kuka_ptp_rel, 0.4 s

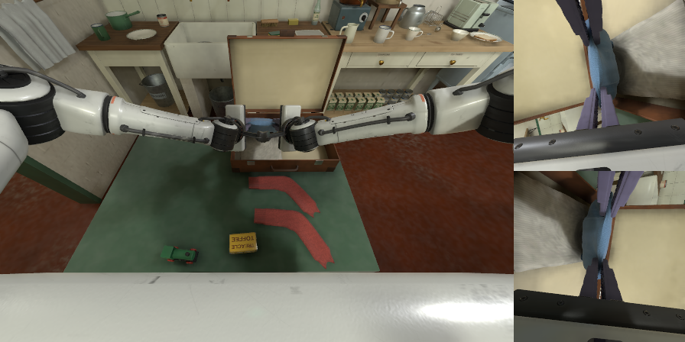R joints 93 24 -121 97 19 -52 20, 651 -72 144, 83 16 -54, 54 0 84, 7. L joints 91 20 -118 94 20 -54 18, 653 37 144, 83 -16 -53, -54 0 -84, 7. Torso joints 403. Base. Head 0 55. Camera 142 0 561, 57 0 -82, 0 -100 0

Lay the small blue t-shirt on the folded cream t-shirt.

R: PTP_REL {A1 -3.00, A2 0.93, A3 -0.13, A4 3.90, A5 -5.66, A6 -4.49, A7 3.10}
R: GRIP(6.3)
L: PTP_REL {A1 -2.61, A2 0.97, A3 -0.34, A4 4.19, A5 -5.16, A6 -4.28, A7 3.07}
L: GRIP(6.0)
